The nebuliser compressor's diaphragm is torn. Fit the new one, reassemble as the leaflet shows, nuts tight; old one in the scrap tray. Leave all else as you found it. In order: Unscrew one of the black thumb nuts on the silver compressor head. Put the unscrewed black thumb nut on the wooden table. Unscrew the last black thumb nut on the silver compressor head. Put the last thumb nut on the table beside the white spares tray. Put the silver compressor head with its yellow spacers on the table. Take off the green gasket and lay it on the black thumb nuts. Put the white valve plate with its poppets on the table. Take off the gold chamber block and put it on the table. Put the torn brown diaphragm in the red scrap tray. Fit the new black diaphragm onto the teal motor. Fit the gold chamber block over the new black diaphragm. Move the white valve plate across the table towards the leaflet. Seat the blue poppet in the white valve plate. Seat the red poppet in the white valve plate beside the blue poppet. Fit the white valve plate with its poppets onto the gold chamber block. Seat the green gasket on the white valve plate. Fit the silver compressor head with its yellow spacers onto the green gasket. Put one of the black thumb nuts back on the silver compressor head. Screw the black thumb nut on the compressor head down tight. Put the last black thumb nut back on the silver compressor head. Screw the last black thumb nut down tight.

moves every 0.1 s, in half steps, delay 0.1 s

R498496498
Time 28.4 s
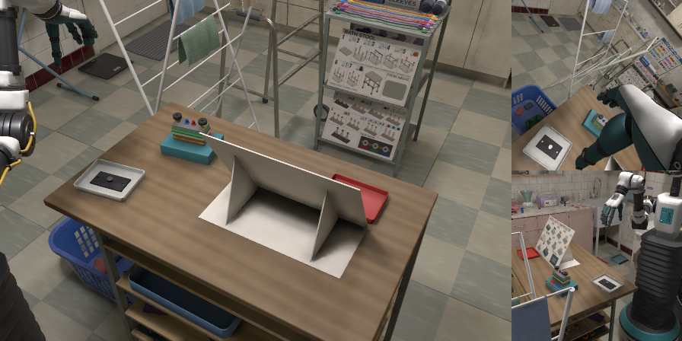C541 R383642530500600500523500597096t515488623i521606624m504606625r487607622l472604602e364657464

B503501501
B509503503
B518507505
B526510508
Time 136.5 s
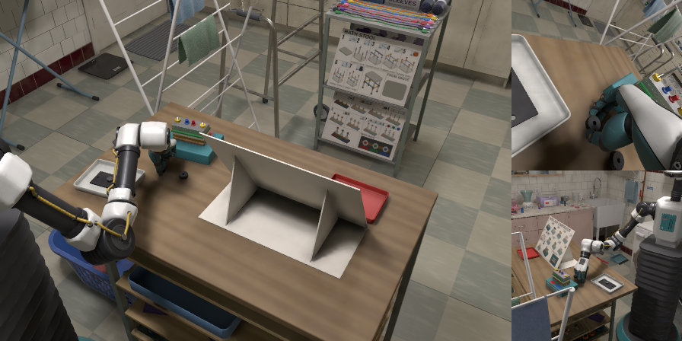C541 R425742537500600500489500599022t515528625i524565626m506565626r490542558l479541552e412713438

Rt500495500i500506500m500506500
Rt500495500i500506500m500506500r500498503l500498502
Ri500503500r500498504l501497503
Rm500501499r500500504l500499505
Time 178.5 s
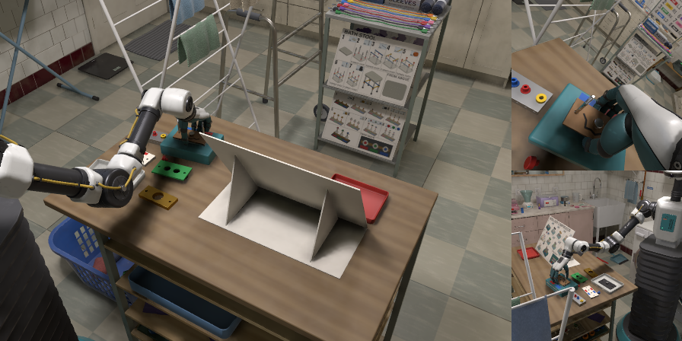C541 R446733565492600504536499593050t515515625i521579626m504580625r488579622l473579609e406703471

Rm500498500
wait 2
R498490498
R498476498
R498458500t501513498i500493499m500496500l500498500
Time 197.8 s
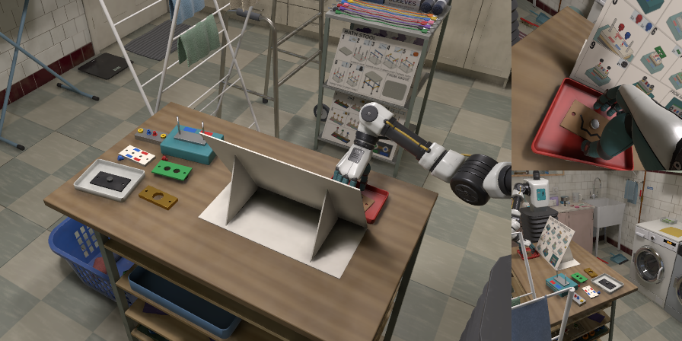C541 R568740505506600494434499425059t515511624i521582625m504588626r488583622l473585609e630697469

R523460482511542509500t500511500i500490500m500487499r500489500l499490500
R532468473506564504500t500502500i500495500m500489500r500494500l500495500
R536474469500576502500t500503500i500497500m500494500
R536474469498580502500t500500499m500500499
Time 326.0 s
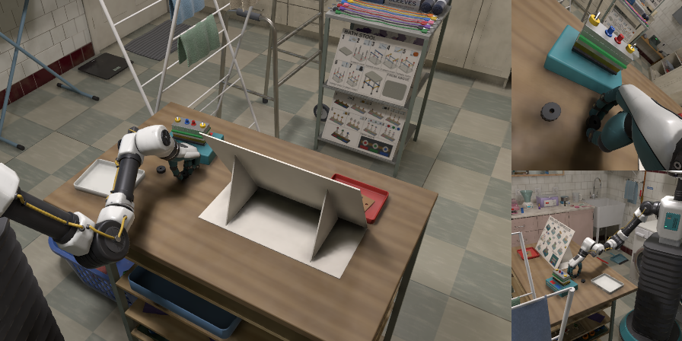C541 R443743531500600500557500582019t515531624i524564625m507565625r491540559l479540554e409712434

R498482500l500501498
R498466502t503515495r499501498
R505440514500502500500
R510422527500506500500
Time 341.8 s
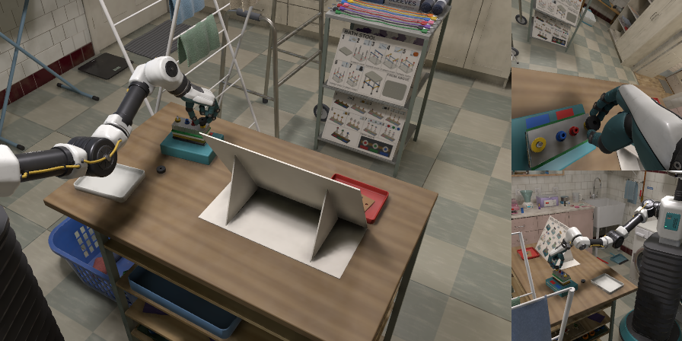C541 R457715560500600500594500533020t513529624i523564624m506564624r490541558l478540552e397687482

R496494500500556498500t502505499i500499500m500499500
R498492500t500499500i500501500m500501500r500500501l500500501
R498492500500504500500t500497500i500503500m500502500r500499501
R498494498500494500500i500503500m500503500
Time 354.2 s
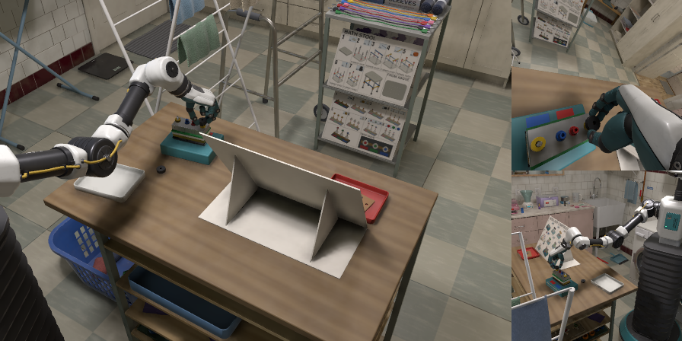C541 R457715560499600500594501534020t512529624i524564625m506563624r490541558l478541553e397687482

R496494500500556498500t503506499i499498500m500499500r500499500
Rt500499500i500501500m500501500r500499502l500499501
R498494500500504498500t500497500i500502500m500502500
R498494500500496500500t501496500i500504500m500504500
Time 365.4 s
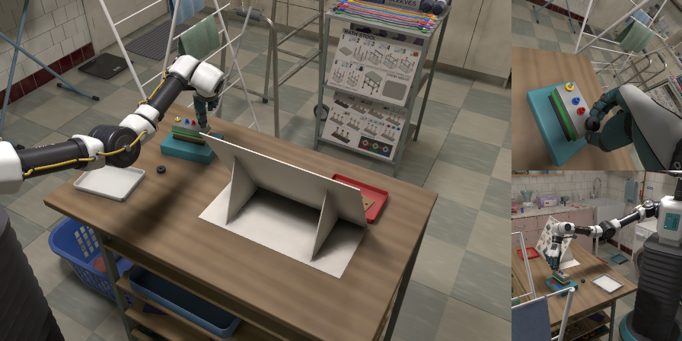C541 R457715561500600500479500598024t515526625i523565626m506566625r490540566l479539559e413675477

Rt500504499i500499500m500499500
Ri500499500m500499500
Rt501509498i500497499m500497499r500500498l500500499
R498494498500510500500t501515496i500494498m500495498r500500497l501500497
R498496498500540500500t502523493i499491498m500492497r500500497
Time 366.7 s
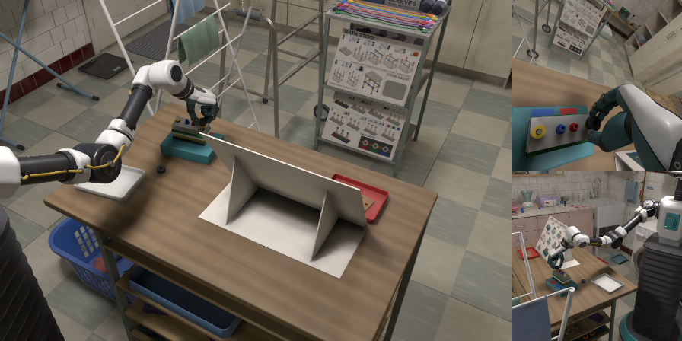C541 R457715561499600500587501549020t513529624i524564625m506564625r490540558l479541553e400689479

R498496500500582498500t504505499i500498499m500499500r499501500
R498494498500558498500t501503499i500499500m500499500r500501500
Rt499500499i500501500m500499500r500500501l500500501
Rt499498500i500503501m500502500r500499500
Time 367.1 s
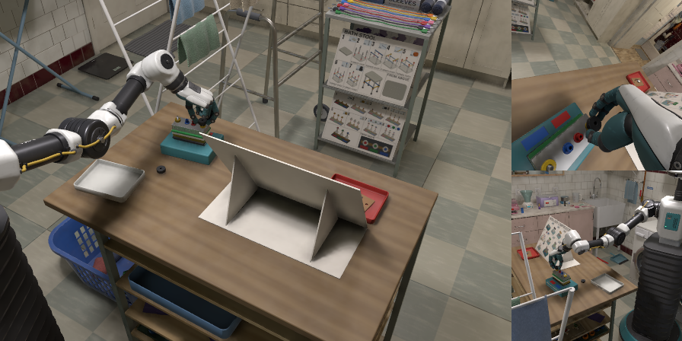C541 R457715561500600500600500504021t514528624i524564625m506565625r490541557l478541552e393678489

R498494496498496500500t499496500i500505500m500504500
R498492496498476500500t500495500i500505500m500506500r500500502l500500502
R498492498500450500500t501496500i500504500m500503500r500500504
R498494496502430500500t501499500r500499504l501498503
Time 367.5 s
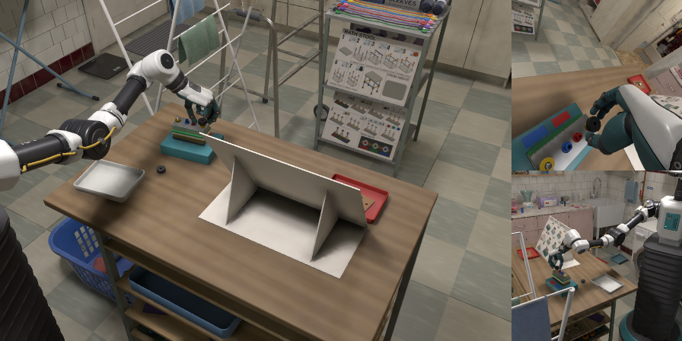C541 R457715561500600499599500514031t513523624i524569625m506570625r490540559l478541554e393679489

R498492496502412500500t501500500r500498503l501498503
R500494496500396500500m501500500r500500502l500500503
R498494498500386500500r500500502l500500503
R498496498502388502500r500500502
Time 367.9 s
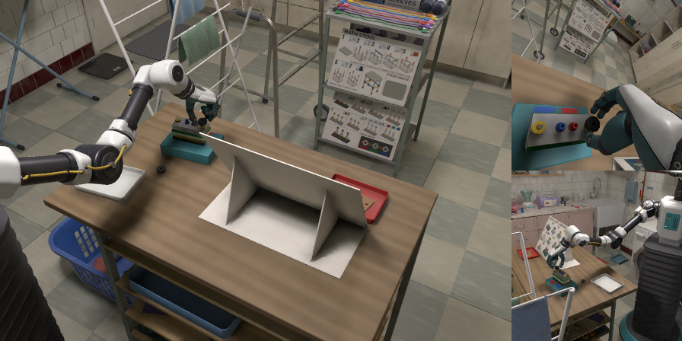C541 R457715561500600499570501571032t514523624i524570625m506570625r490539563l478540557e401690478

R498496498502396502500r500500502
R498496498502410502500l500500501
R498496500502422502500r500501501
R498498498500428502500r500501501
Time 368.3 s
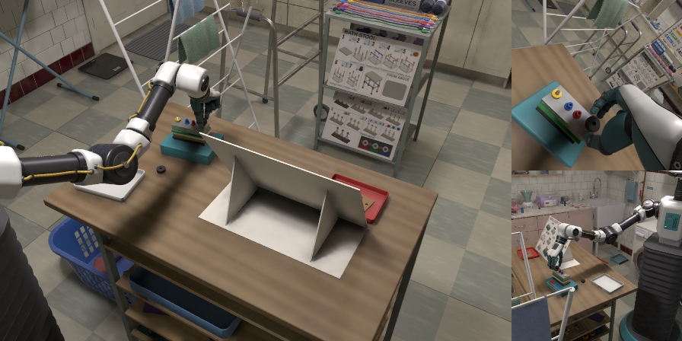C541 R457715561500600499508501600032t514523624i524570625m507570625r490539565l478539559e411685473

R496498498502446502500t501505500i500495500m500496500
R496494496502474500500
R498496494500496500500t500505500i500495500m500496500
R498496496500504500500t500503500i500499500m499500500
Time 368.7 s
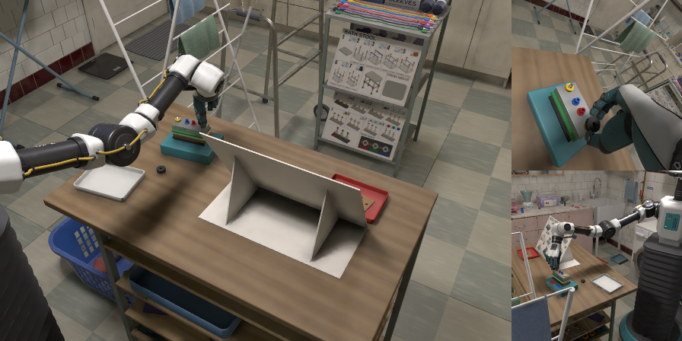C541 R457715561500600500478500598026t515525624i524566626m507566625r490540566l478539559e413675478

R498496498500522500500t501509498i499497499m499498499r500500498l501500498
R496496498500550498500t502518494i499493497m499494497r500500497
R496496498500572500500t502523492i499490496m500491496l501500497
R496494498502586500500t503520493i499491497r500500497
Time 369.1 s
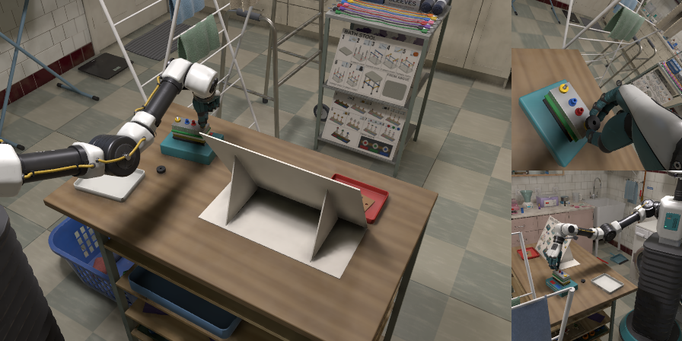C541 R457715561500600499501501600019t514529624i524564625m506563623r490540564l479539558e413680475

R496494500502596500500t504521493i498489497m500492498r500500497l500500498
R496494502500606498500r500500497l500500498
R496494502500614498500r500500497l500500498
R496496502500614498500t504522493l500501498
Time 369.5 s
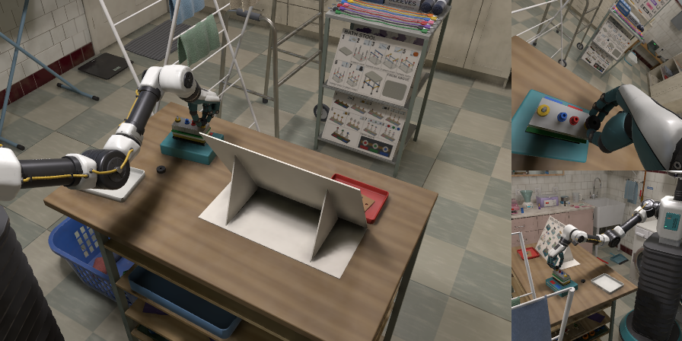C541 R457715560499600500564501576018t514529624i524563625m506562624r490540560l479540555e405690474

R496496500500602498500t504520493i499490497m500493497r500501497l500501498
R496494500500588498500t505518495i499492498m500495498l500501498
R498494500500578498500t504514496i499494498m500496498
R498494500500550498500t502506498i499498499m500498499r500500501l501500500
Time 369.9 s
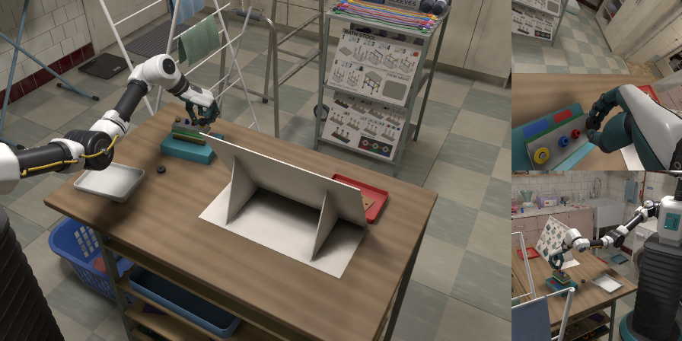C541 R457715561499600500598500518019t513529624i524563625m506563624r491541557l479541552e395684485

Rt500499500i500501500m500501500l500500501
R498492500500502500500t500497500i500503500m500502500r500499501
R496492498500494500500t501496500i500505500m500504500
R496492498500472500500i500504500
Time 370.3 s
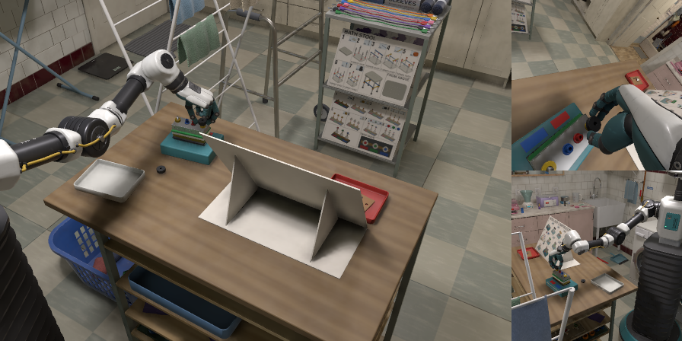C541 R457715561500600500600500504024t512526624i524565625m506565624r491540558l478541553e393678490

R498494496500444500500i500502500m500502500
R500492496500426500500
R498492496500410500500t501499500i500501500m500501500r500500502l500499502
R498494498500394500500m500502501r500500503l500499504
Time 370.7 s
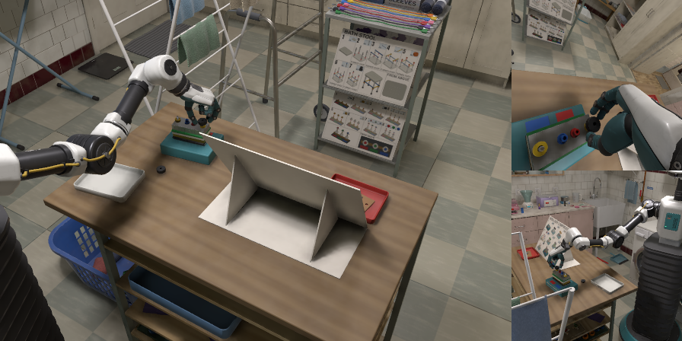C541 R457715561500600500590500543029t513524624i524568625m506568624r491540558l478541553e396686483

R498496498500386500500t501499501i500502501r500499503
R498496498502388500500t501500501m500502501r500500502l501499504
R498496498502398502500r500500502
R498498498502414502500t501500500r500500502l500500502
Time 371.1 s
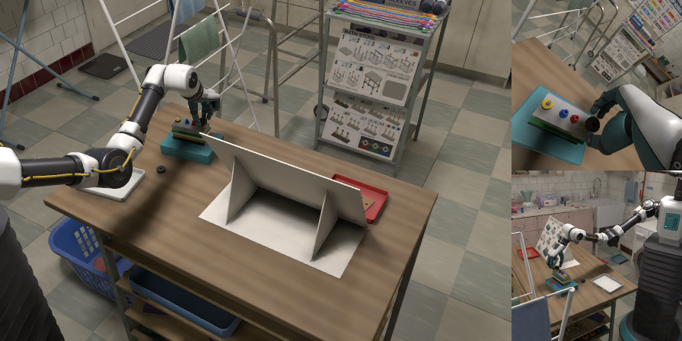C541 R457715561501600499535501594032t514523624i524570626m506570625r491539562l479539558e407689474

R498498498502424502500r499500502l500500501
R498498498500430502500t500503500i500496500m500498500r499501503
R496496496500450502500t500505500i500494500m500495500
R496494496t500505500
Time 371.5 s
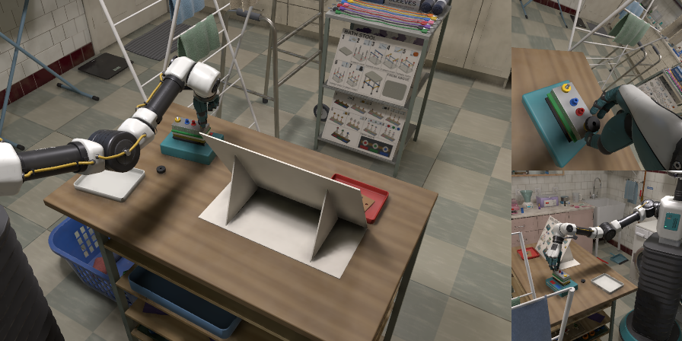C541 R457715561500600499482501598029t515525625i524568626m506569625r490540565l479539559e413678476

R498496496502498500500t500502500i500499500m501500500
R498496496502506500500t501508498i499497499m500499499r500500499l500500499
R498496496500528500500t501516495i499493497m500495497r500500497l501500497
R496496498500556500500t502523492i499490496m499491496
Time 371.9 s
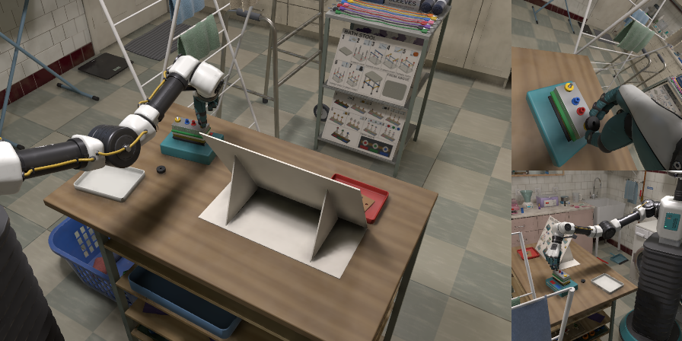C541 R457715561500600500481500598023t515528624i523564625m506566625r490540565l478539559e414675477

R496496500500576498500t502520493r500500497l501501497
R496494500500588498500t503521493i498490497r500500497l501501497
R496494500500600500500t504520493
R496494500500608500500r500500497l500500498
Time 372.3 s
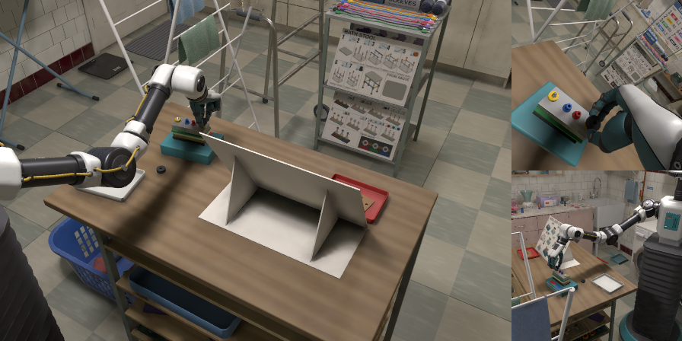C541 R457715560500600499535501594019t514530624i524563625m505563623r490540561l479540555e410687473

R498496500500614498500l500500498
R498494502500612498500r500501497l500500498
R498494500500600496500
R498494500500588496500r500501498l500501499
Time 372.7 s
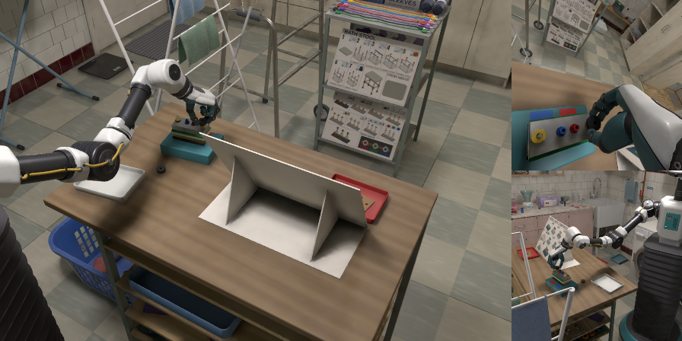C541 R457715561499600500590501543019t514530623i523563625m505563623r490540558l479540553e399689480

R498494500500574498500t504515496i499493498m500496499
R498494500500546498500t501505499i500498500m500499500r500500501
R498492498500516498500t500499500i500501500m500501500l500499501
R498494498500498500500t501497500i500503500m500503500
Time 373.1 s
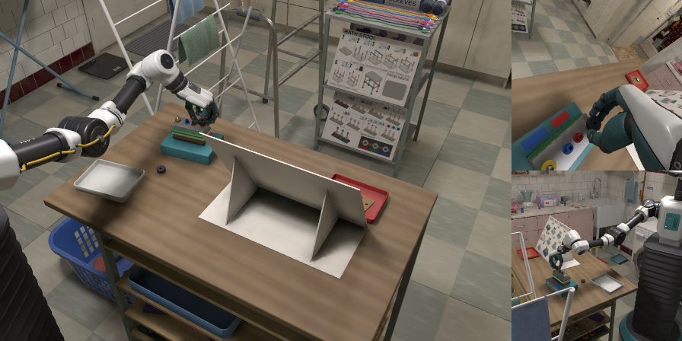C541 R457715561500600500600500502020t512529624i524564625m505564624r490541558l478541552e393678490

R498494498500490500500t501497500i500504500m500504500
R498492498500466500500
R498492496500440500500m500500499
R498492496500424500500t501498500i500501500m500500501r500500502l501500502
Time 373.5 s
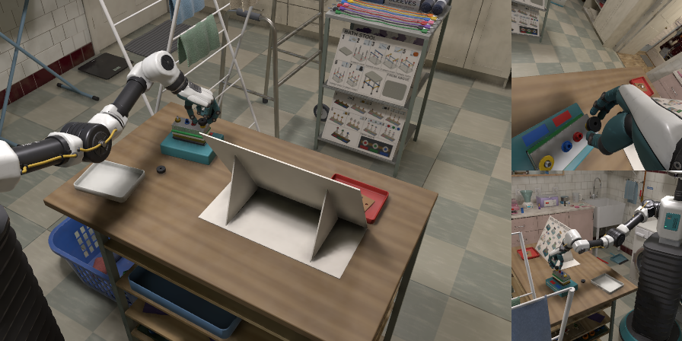C541 R457715561500600500598500519027t513526624i524568625m505568624r490541558l478540553e394681488

R498494496500406500500i500502500m501501501l501499504
R498494498500390500500m501502501
R498496498500386500500m501502501r500500502l500500504
R498496498502390502500t501499501
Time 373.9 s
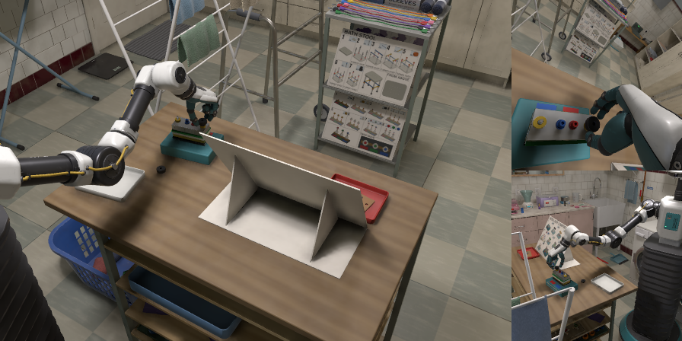C541 R457715561500600499564501577030t514524624i524569625m506569624r490541561l479539556e402690477

R498498498502402502500r500500502l500500502
R498496498502414502500i500501500m500501500r500500502l500500502
R496498498502426502500r500500502
R498498498500434502500t500506500i500496500m500495500r500499503
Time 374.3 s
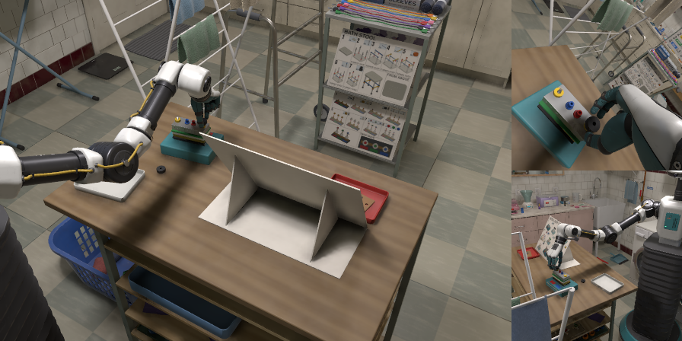C541 R457715561501600499503501600032t515523625i524570625m506570625r490541563l478539559e411684474

R496496496500458502500i500496500m500495500
R496494496502486500500i500496500m500495500
R496496496502502500500t500503499i500501500m500499500
Rt501510497i500498499m500497498r500501499l501500499
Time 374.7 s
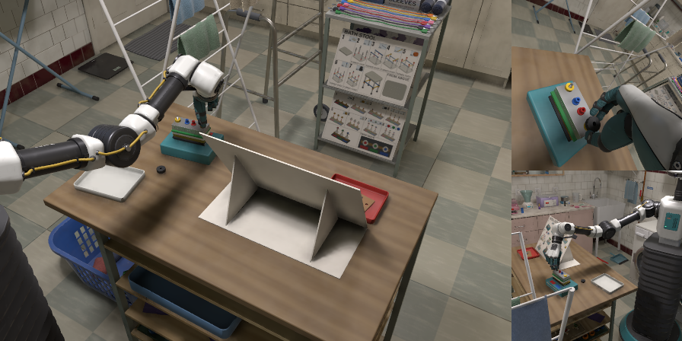C541 R457715561500600500479500598024t515526625i524566625m506565625r490540566l478539560e413675477

Rt502518494i499494498m499494497r500500497l501500497
Rt502525491i499490497m499491496
Rt502523492i499492498r500500497l501500497
R496494500500514500500i499492498m500492497r500500497l501500497
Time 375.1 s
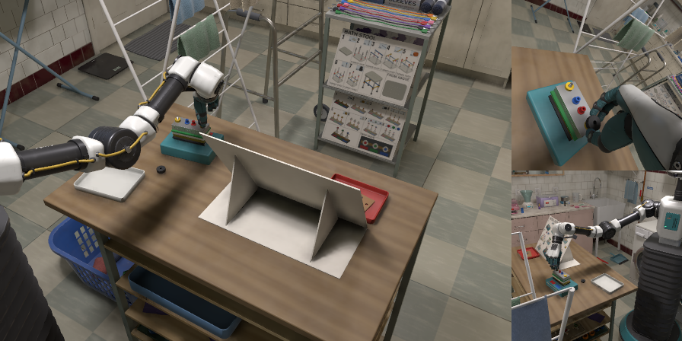C541 R457716560500600500480500598019t515530624i524564624m506563624r491540563l479539557e414676477

R496494500500546500500r500500497
R496494500500572498500r500500497l500500498
R496494500500588498500t502523492r499500497l500500498
R496494500500598500500
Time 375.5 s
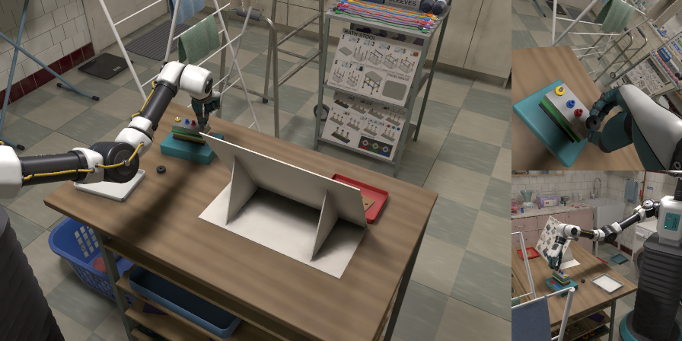C541 R457716560500600499514501599019t515530624i524564624m506563624r491540559l479539554e412684473

R496494500502608500500r500501498l500501498
R498494500500616498500
R498494500500616498500
R498494502500602496500r499501499l500501499
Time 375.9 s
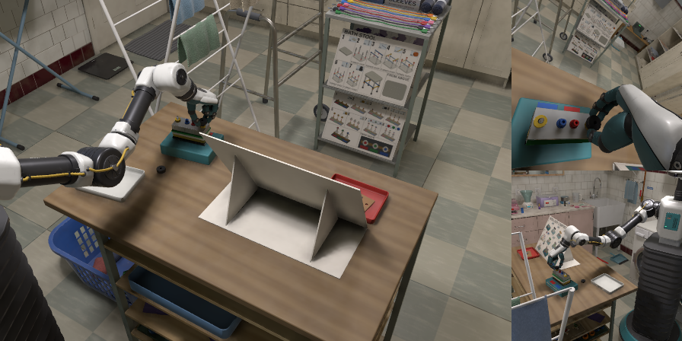C541 R457716561499600500578501562019t514530624i524563624m506563624r491540557l479540552e402690476

R498494500500588496500
R498494500500578498500t504519494i499494498m500493497
R498492498500554498500t502508498i499498499m500497499r501500500
R498492498500522498500t500499500i500501500m500501500l500499501
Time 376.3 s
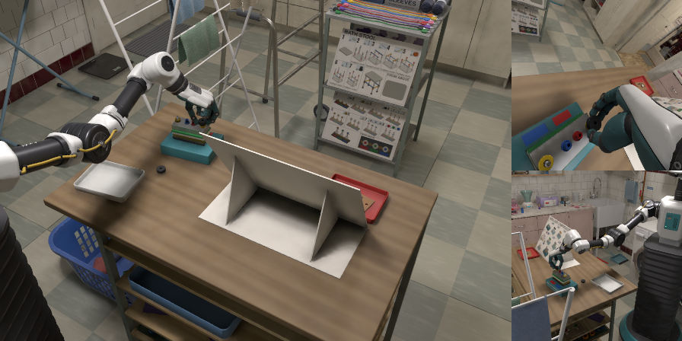C541 R457716561499600500600501507019t513530624i524563624m506564624r490541556l478541551e394681488

R498492498500502498500t501497500i500503500m500502500
R498492498500494500500t501496500i500504500m500504500
R498492498500472500500m500503500
R498494496500444500500t500497500i500501500r500500501
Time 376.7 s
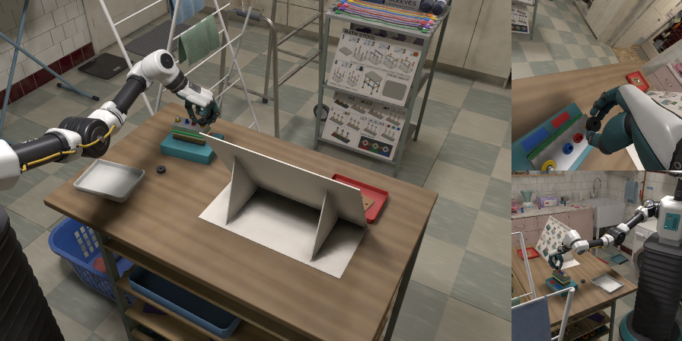C541 R457715561500600500600500507026t513526624i523567624m506567624r491541557l478540552e393678489

R498494496500426500500t501498500i500501500m500501500r499500503l501499503
R498492496500410500500i500502501m500502501r499499504l501499504
R498494496500394500500r499499507l500500502
R498496498502386500500t501500501l500500502
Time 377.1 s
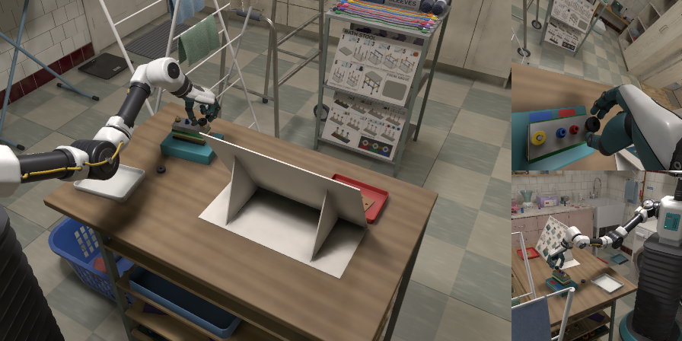C541 R457715561500600499581500559031t514524624i523569625m506569625r490540560l479539555e398688481

R498496498502390502500r500501503l500500502
R498496498502398502500t501500500i500501500r500500502
R498496498502414502500r500500502l500500502
R498498498502426502500
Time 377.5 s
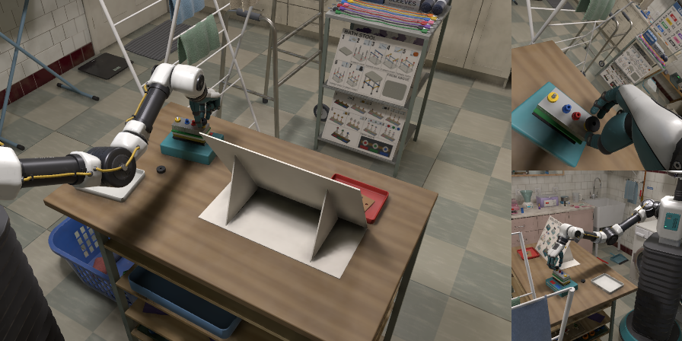C541 R457715561501600499519500598031t515524624i523570625m506570625r490540565l478539557e410687473

R498498498500432502500t500501500m500499500l501500502
R498496498500450500500t500504500i500496500m500495500
hold
R496496496t500499500i500496500m500495500
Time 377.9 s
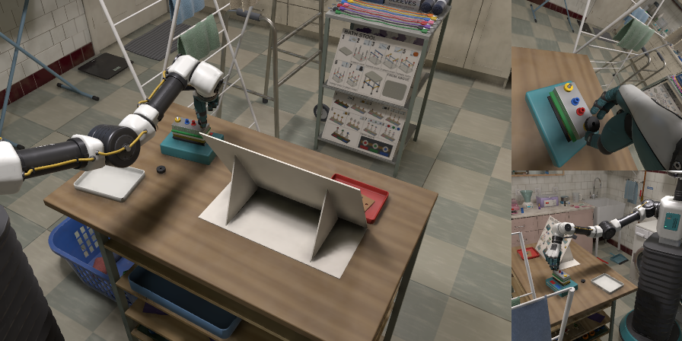C541 R457715561500600500479501598028t515525624i524569625m506567625r490540566l479539559e413675478

R496496496500504500500i500496500m500497500
R498496496500524500500t500499500i500496500
R498496496500554500500t500505499i500499500m500499499r500500499
R496498496500574500500t500501500m500499500
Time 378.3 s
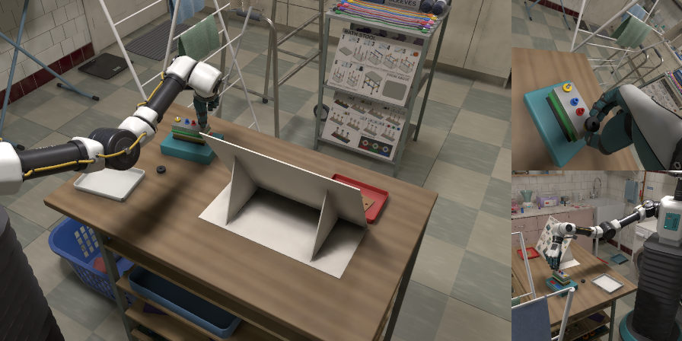C541 R457715561500600499489501599025t515524624i524564625m506563625r490540566l479539560e413677477

R496496496500586500500t500505500
R496496498500596500500t501505499i500497499m500497499
R496496498500606498500t501514496i499492498m500493497r500501498l500500498
R496498500500614498500t502522493i498488497m500489495r500500497
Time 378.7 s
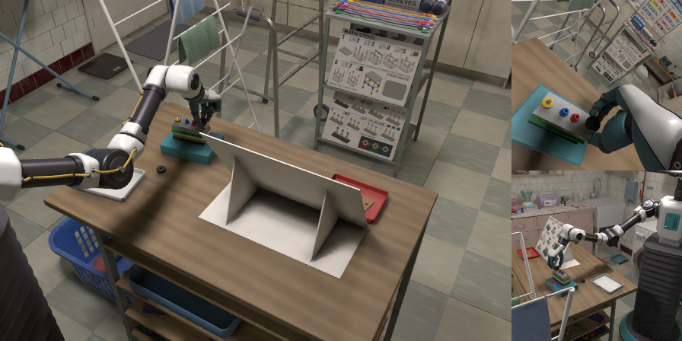C541 R457715561499600500550501587021t515528624i524564625m506563625r490540566l479539559e408689473

R496496500500614498500t503521493m500489495r500500497l501500497
R496496500500600498500t504522493i498489497m499488495r500500497
R496496498500586498500r500500497l501501498
R496496498498576500500t504518495i499492498m500491497l500500498
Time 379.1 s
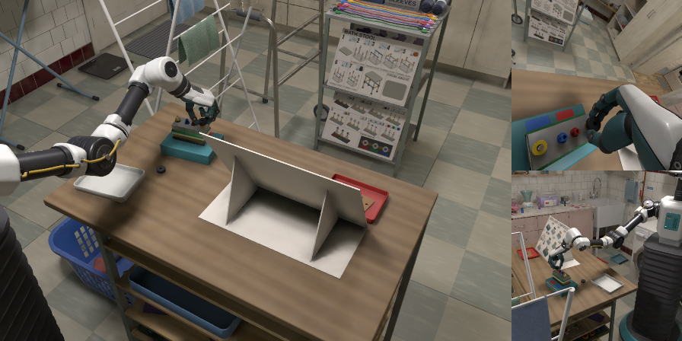C541 R457715561500600500595500530018t513529624i523562625m506562625r490540562l479539556e396687483

R496494498498548500500t501507498i500497499m501497499r500500501l500499500
R496494498t500499500i500501500m501501500l500500501
R496494498500500500500t500497500i500503500m500503500
R496494498500492500500t501496500i500505500m500505500l500500501
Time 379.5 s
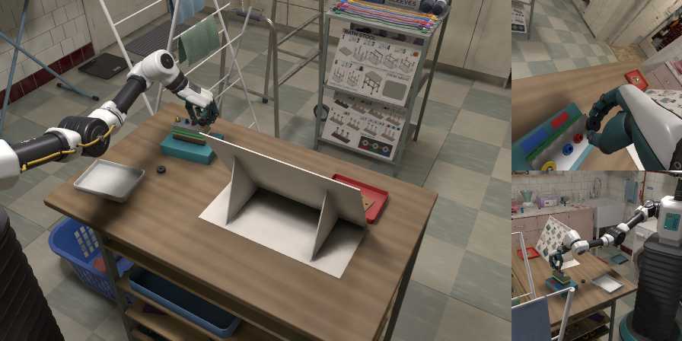C541 R457715561500600500600500503022t513527624i524563625m507564625r490540562l479539556e393678490

R498494498500468500500
R498494496500442500500t500499500m500502499
R500492494500424500500i500503500m500502500r500500501
R498494496500408500500t501500500m500502500r500500502l500500502
